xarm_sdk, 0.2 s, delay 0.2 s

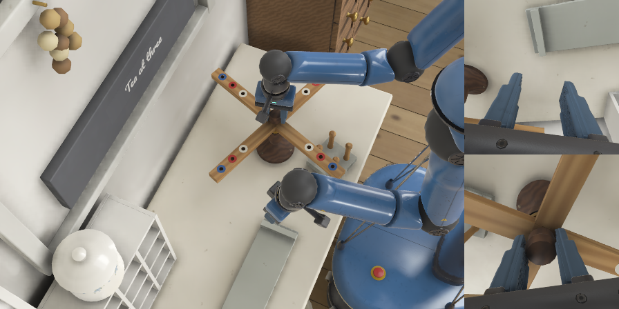R 486 44 837, 0 0 -100, 97 22 0, 34. L 370 293 859, 23 -8 -97, 34 94 0, 46. Base. Camera 157 808 2239, 24 -39 -89, -90 -42 -6
right.set_servo_cartesian([485.6, 43.7, 836.5, -180.0, 0.2, 103.0])
right.set_gripper_position(306)
left.set_servo_cartesian([370.4, 292.6, 858.9, 179.8, 14.3, 159.8])
left.set_gripper_position(418)
base.move(0.0, 0.0, 0.0)

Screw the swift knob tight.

right.set_servo_cartesian([485.5, 44.7, 836.1, -180.0, 0.2, 57.1])
right.set_gripper_position(201)
left.set_servo_cartesian([370.5, 292.9, 859.0, 179.9, 14.3, 159.8])
base.move(0.0, 0.2, 0.0)
